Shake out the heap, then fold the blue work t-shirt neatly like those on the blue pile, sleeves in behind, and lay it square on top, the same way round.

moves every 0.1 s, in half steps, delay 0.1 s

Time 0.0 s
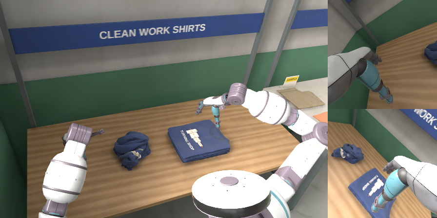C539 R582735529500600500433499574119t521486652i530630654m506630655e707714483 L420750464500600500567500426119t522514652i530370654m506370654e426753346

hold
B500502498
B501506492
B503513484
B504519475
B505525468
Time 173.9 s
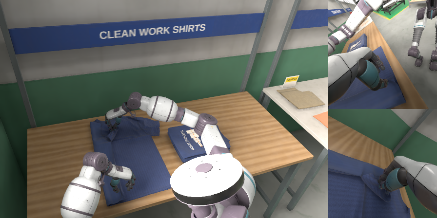C539 R445794562490599500401490494000t520551654i531565656m505562655e585765547 L475793450500600500408500461035t522470653i530414655m506415655e432786345

R516492505500490498500
R514496503
R510496503500496498500
hold
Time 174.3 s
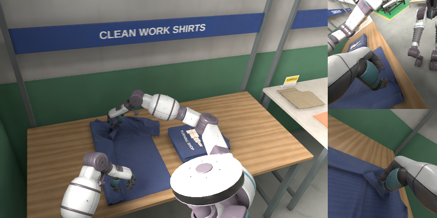C539 R449792563491600499401491489000t520551654i531565656m505562655e587764548 L475793450500600500408500461035t522470653i530414655m506415655e432786345

hold
hold
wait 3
R504500502500502500500
R510500501500506500500
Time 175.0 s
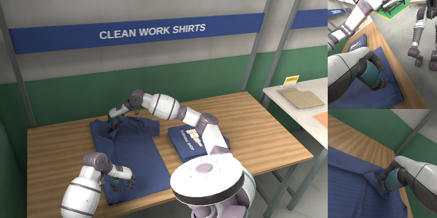C539 R449792563491600499401491488000t520551654i531566656m505562655e587764548 L475793450500600500408500461035t522470653i530414655m506415655e432786346

R516502503500510500500e526490502
R518504503500514500500
R520508502500516500500
R520512500500516500500
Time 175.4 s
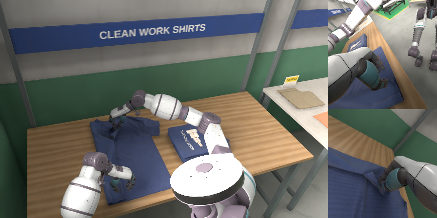C539 R452792563491600499401491495000t520551654i531566656m505562655e591762548 L475793450500600500408500461035t522470653i530414655m506415655e432786345

R518512501500514500500t505535485
R516510503500514500500
R518512503500516500500
R518514501500516500500
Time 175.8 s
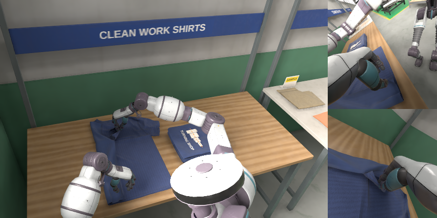C539 R455795563491600500401491506000t520551654i531566656m505562655e597762548 L475793450500600500408500461035t522470653i530414655m506415655e432786345

R518518501500514498500
R516520501500514498500
R512522501500514498500
R510522501500512498500
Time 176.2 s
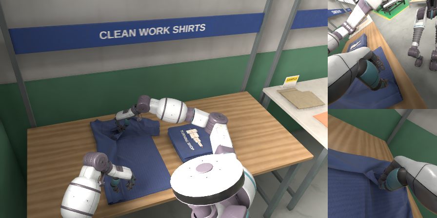C539 R459798564492600501402492516000t520551654i531566656m505562655e601762548 L475793450500600500408500461035t522470653i530414655m506415655e432786345

R510516499500508498500
R508512499502506500500
R504506502502504500500
hold
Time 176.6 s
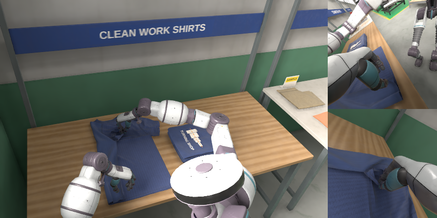C539 R461802564493600502403493523000t520551654i531566656m505562655e603762548 L475793450500600500408500461035t522470653i530414655m506415655e432786345

hold
hold
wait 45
R500504500t505532486i498478490m502491495
R500510500t503511495i499496498m501507500
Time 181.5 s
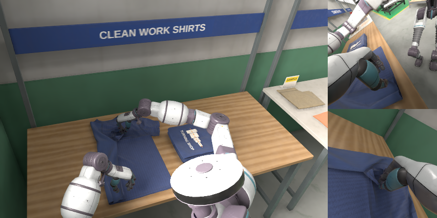C539 R461802564493600502403493524000t520551654i531566656m505562655e603762548 L475793450500600500408500461035t522470653i530414655m506415655e432786345

Rt502478500i500524501m500525502
Rt503465500i503539500m500538500
Rt503462501i501537499m500532500
Rt500473499i500521498m500517499
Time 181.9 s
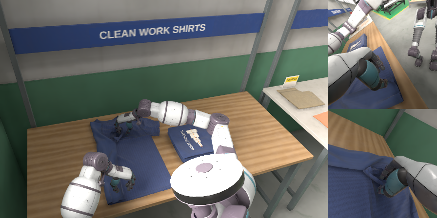C539 R461803564493600502403493524044t522528654i530594657m506591656e603763548 L475793450500600500408500461035t522470653i530414655m506415655e432786345

Rt499488499m500510499
hold
hold
hold
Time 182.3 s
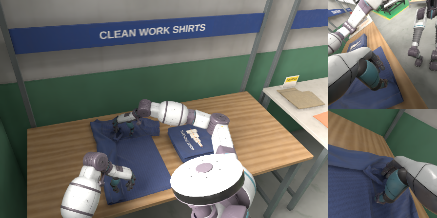C539 R461803564493600502403493524076t522510653i530606655m506605654e603763548 L475793450500600500408500461035t522470653i530414655m506415655e432786345

R500492498
R500484498
R500474498
R498472498
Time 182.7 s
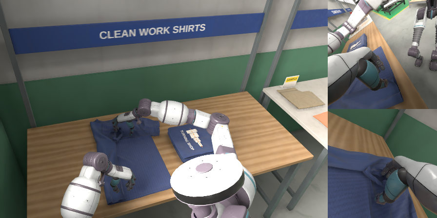C539 R461801564493600502403493524076t521510653i530606655m506606654e603762548 L475793450500600500408500461035t522470653i530414655m506415655e432786345

R496472498
R496476498e494488502
R494480498498498500500
R492482499498494500500
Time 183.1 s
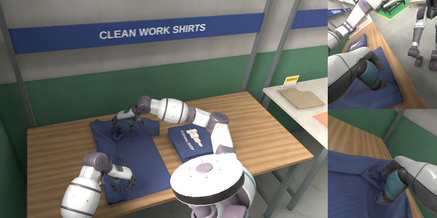C539 R461796563493600502403493524076t521510653i530606655m506606654e602761548 L475793450500600500408500461035t522470653i530414655m506415655e432786345

R486488497500492498500
R480490498500492498500
R471492494500492498500
R469492494500492500500
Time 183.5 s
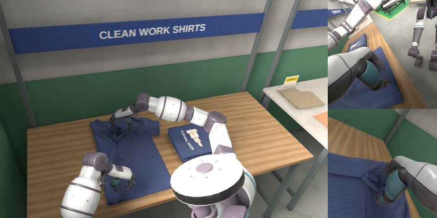C539 R457793563494600501402494518076t521510653i530606655m506606654e599760548 L475793450500600500408500461035t522470653i530414655m506415655e432786345

R469494494500492500500
R471496494500494498500
R478498496500496498500
R484500497500496500500
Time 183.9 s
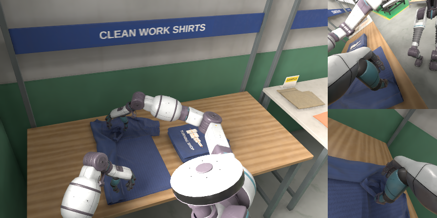C539 R451792562495600500401495514076t521510653i530606655m506606654e592761548 L475793450500600500408500461035t522470653i530414655m506415655e432786345

R492500501
hold
hold
hold
hold
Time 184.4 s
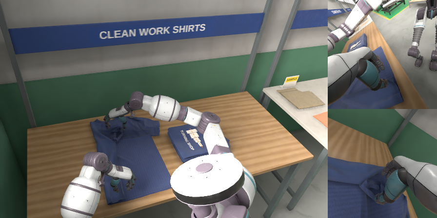C539 R450792561495600501401495512076t521510653i530606655m506606654e589762548 L475793450500600500408500461035t522470653i530414655m506415655e432786345

R502514500
R502528500
R504536500
R502534500
R502532500
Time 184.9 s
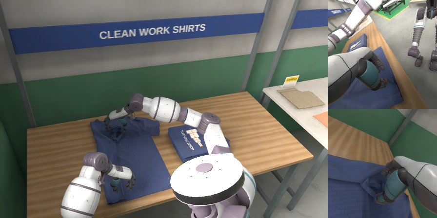C539 R450796561495600500401495512076t521510653i530606655m506606654e590763548 L475793450500600500408500461035t522470653i530414655m506415655e432786345

R502532500
R504528500
R504522500e506498502
R502512500
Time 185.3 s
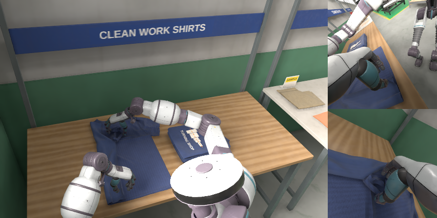C539 R451803561495600500401495512076t521510653i530606655m506606654e591765547 L475793450500600500408500461035t522470653i530414655m506415655e432786345

hold
R500500500
hold
Rt500502500m500498500
Rt500505500i500496500m500495500
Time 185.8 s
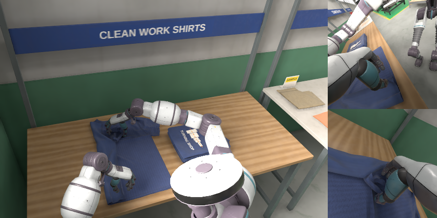C539 R451804561495600500401495512076t521510653i530606655m506606654e592765548 L475793450500600500408500461035t522470653i530414655m506415655e432786346

R502500500
R504500500t500504500m500495500
R506500500t500504500i500496500m500495500
R506500500i500496500m500495500
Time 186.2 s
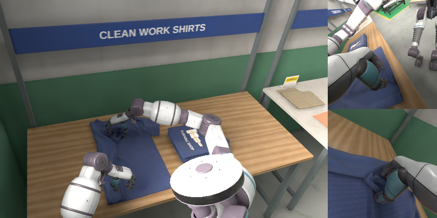C539 R451804561495600501401495512067t522515653i530603655m506600654e592765548 L475793450500600500408500461035t522470653i530414655m506415655e432786346

R506500500t500503500i500496500m500495500
R506500500t500504500i500495500m500495500
R506500500t500504500i500495500m500495500
R506500500t500504500i500494500m500495500
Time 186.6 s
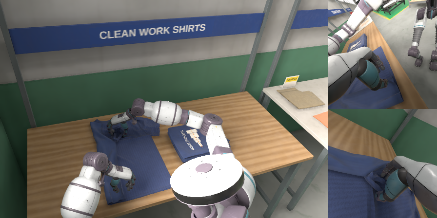C539 R453804561495600501401495512057t522519653i530597655m506594654e594765548 L475793450500600500408500461035t522470653i530414655m506415655e432786346

R506500500t500504500i500494500m500495500
R506500500t500504500i500494500m500495500
R506500500t500504500i500494500m500495500
R506500500t500505500i500494500m500495500
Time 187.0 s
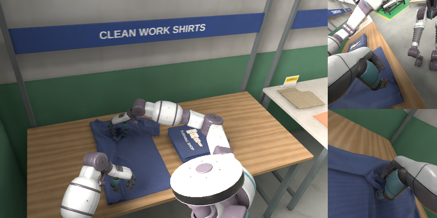C539 R454804561495600500401495512045t522523654i530590655m506588654e595764548 L475793450500600500408500461035t522470653i530414655m506415655e432786346

R506500500t500505500i500493500m500495500
R506500500t500505500i500493500m500495500
R506500500t499505500i500493500m500495500
R506498500t499505500i500493500m500495500
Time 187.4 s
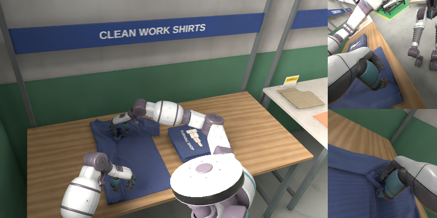C539 R455804561495600501401495512033t522529654i530581655m506582654e596764548 L475793450500600500408500461035t522470653i530414655m506415655e432786346

R506498500t500506500i500493500m500495500
R506500500t500506500i500493500m500495500
R506500500t500506500i500493500m500495500
R506500500t500506500i500493500m500495500
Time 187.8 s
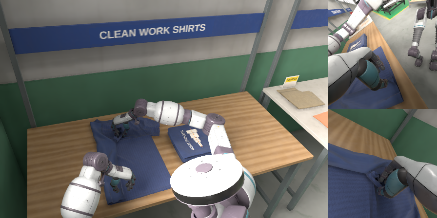C539 R456804561495600501401495512019t521536654i530573655m506576654e597764548 L475793450500600500408500461035t522470653i530414655m506415655e432786346

R506500500t500506500i500493499m500495500
R506500500t500506500i500492499m500495500
Rt500506500i500493499m500495500
R504500500t500506500m500495500
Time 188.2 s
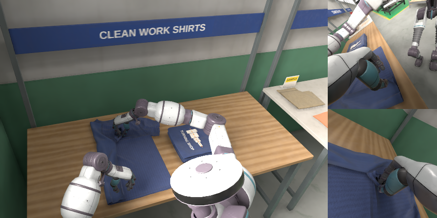C539 R457804561495600501401495512004t522543654i530564655m506569655e599764548 L475793450500600500408500461035t522470653i530414655m506415655e432786346

Rt500506500m500495500
Rt500507499m500495500
Rt500508499m500495500
Rt500505499m500499500
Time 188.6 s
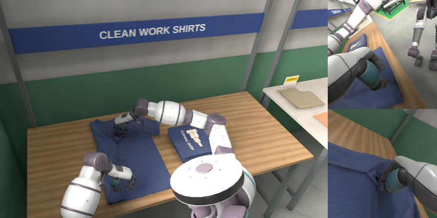C539 R458804561495600500401495512000t521546654i530564655m506563655e599763548 L475793450500600500408500461035t522470653i530414655m506415655e432786346

Rt502515495i500489496m500497498
Rt503526490i499481492m501493496
Rt504533485i498476489m501490494
Rt505529487m501491495
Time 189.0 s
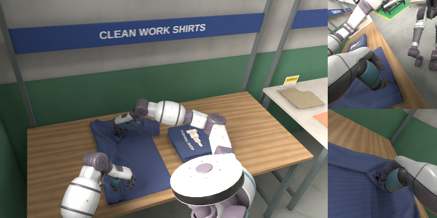C539 R458804561495600500401495512000t520553652i531561654m506561654e599763548 L475793450500600500408500461035t522470653i530414655m506415655e432786346

Ri497480491
hold
hold
R500492500
R498484500
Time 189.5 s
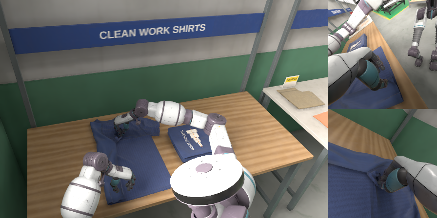C539 R458804561495600500401495512000t519553652i530561654m506561654e599763548 L475793450500600500408500461035t522470653i530414655m506415655e432786346

R496472500
R494468498
R490464499
R488468497
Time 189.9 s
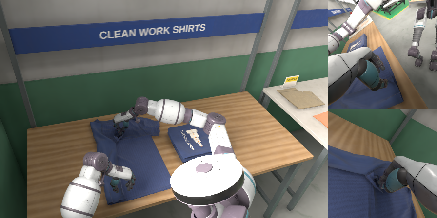C539 R457799561495600501401495512000t519553652i530561654m506561654e598762548 L475793450500600500408500461035t522470653i530414655m506415655e432786346

R488468497t503501500i499499499m499502500
R486470495i499501499
R484470495i499501499
R481474493t504513495i499491496m500497498
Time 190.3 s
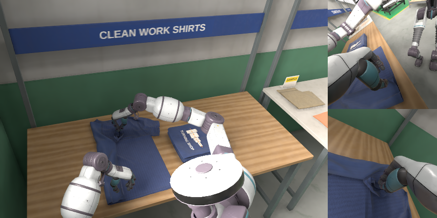C539 R455793560495600500401495512000t519553652i530563655m506563654e595761548 L475793450500600500408500461035t522470653i530414655m506415655e432786346

R477474494t504515494m501496498
R473474494t503509496i500492497m500498499e470488500
R473476494t502502499i500497499m500500501
R471476492t502499500i501499500m500501501
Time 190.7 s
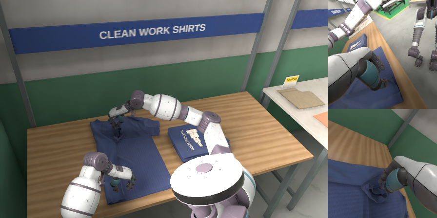C539 R450787559495600500401495512000t519554652i530564655m506563654e589760548 L475793450500600500408500461035t522470653i530414655m506415655e432786346

R473482490t502499500
R475484494i501500500m500501500
R482488495t501500500
R486492495
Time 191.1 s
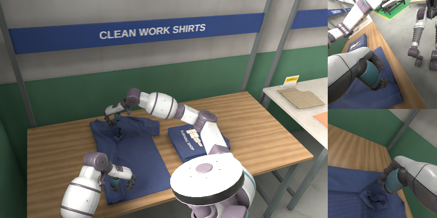C539 R445783557495600500401495512000t520552652i531564655m506564654e583759548 L475793450500600500408500461035t522470653i530414655m506415655e432786345

hold
hold
Ri499499500m500499500
R500500500
hold
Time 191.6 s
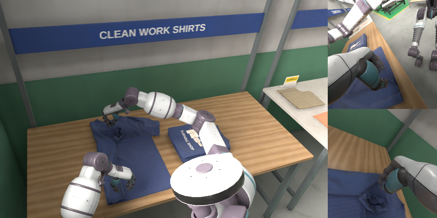C539 R443782557495600501401495512000t519552652i531565655m505564654e581759548 L475793450500600500408500461035t522470653i530414655m506415655e432786345

Ri500499499
hold
R502504502500496500500t501495500i501505500m500505500
R504510506500494500500t501483501i501512501m500511500
R507518509500492502500t501478501i501521501m499525503
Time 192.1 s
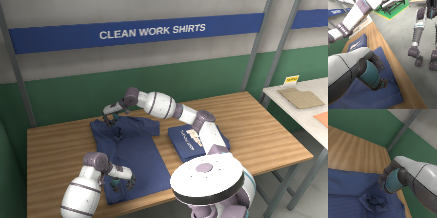C539 R443782557495600501401495511000t520551652i531565655m505564654e581759548 L475793450500600500408500461035t522470653i530414655m506415655e432786345

R509524509500490502500t500481500i499518500m501518500
R511526509500490502500t500489500i498512499m501512499
R509526509500490504500t500496500
R509528509500490504500m500501500
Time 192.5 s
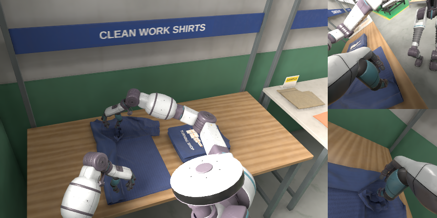C539 R445786559493600501400493505036t520529652i531586655m506586655e584761548 L475793450500600500408500461035t522470653i530414655m506415655e432786345

R507530507500488504500
R506530506500488504500t501500500
R506530506500490502500t501501500i500499500
R504530504
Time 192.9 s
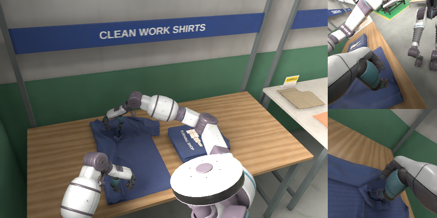C539 R446792560491600500400491497039t521528653i530588654m506587655e586764547 L475793450500600500408500461035t522470653i530414655m506415655e432786345

R504532502
R504532502e508504499
R504532504e508504499
R504530502e506506500
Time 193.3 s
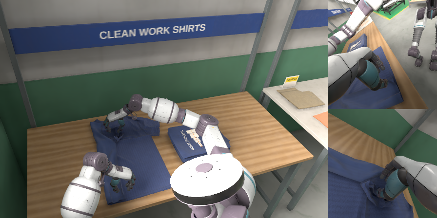C539 R447799561490600500401490494038t521529653i530587654m506587655e588766547 L475793450500600500408500461035t522470653i530414655m506415655e432786345

R502528500e504508500
R500520500
R500514500
hold
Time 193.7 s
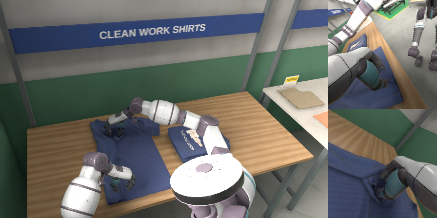C539 R447804561490600500401491495038t521529653i530587654m506587655e589767547 L475793450500600500408500461035t522470653i530414655m506415655e432786346

hold
hold
Rt500502500i500497500m500496500
Rt500504500i500496500m500495500
Ri500496500m500495500
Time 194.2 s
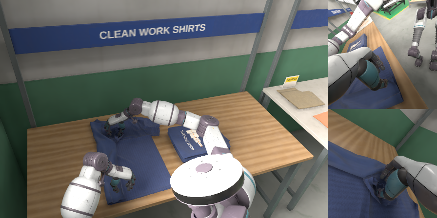C539 R447805561490600500401490495037t521529653i530586654m506586655e589767547 L475793450500600500408500461035t522470653i530414655m506415655e432786346

Rt500503501i500496500m500495500
Rt500503501i500496500m500495500
Rt500503500i500495500m500495500
Rt500505500i500495500m500495500
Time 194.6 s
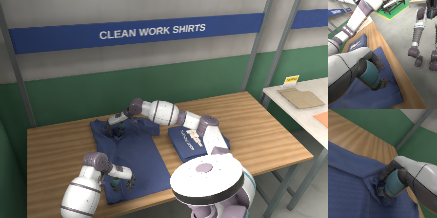C539 R447805561490600500401490495027t521533653i530581654m506579655e589767547 L475793450500600500408500461035t522470653i530414655m506415655e432786346

Rt500506500i500495500m500495500
Ri500495500m500495500
Rt500505500i500495500m500495500
Rt500505500i500495500m500495500
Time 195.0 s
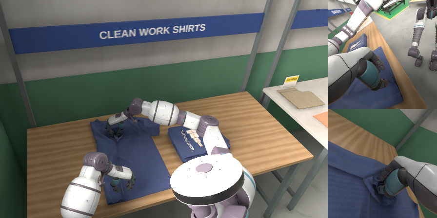C539 R447805561490600500401490495015t522539654i530575655m506573655e589767547 L475793450500600500408500461035t522470653i530414655m506415655e432786346

Rt500506500i500495500m500494500
Rt500506500i500495500m500494500
Rt500506500i500495500m500494500
Rt500506500i500494500m500494500
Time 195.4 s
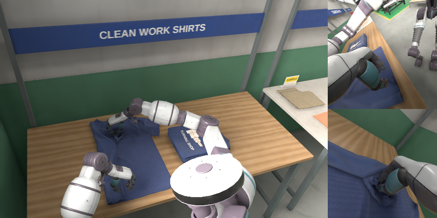C539 R447805561490600500401490495002t522545654i530569655m506566655e589767547 L475793450500600500408500461035t522470653i530414655m506415655e432786346

Rt500506500i500494500
Rt500506499i500494499
Rt500509497i500495498m500496498
Rt501520493i499488495m501492496
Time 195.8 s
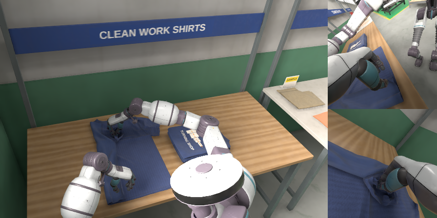C539 R447805561490600500401490495000t522549654i530564655m506563656e589767547 L475793450500600500408500461035t522470653i530414655m506415655e432786346

Rt503530487i498481491m501489493
Rt503533485i498479490m501488493
Ri497480491
hold
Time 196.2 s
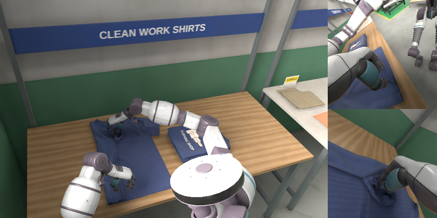C539 R447805561490600500401490495000t522553653i534562655m505560654e589767547 L475793450500600500408500461035t522470653i530414655m506415655e432786346

Rt504529487
Ri499478490
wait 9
R504490502
R506480502498500502500
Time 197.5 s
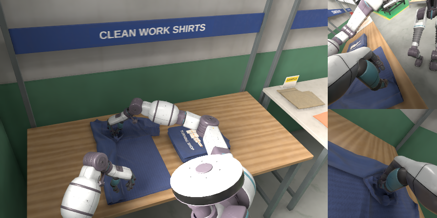C539 R447805561490600500401490495000t521554653i530564655m505560654e589767547 L475793450500600500408500461035t522470653i530414655m506415655e432786346

R510474503
R512476501
R512478503500502500500
R514482503500504498500
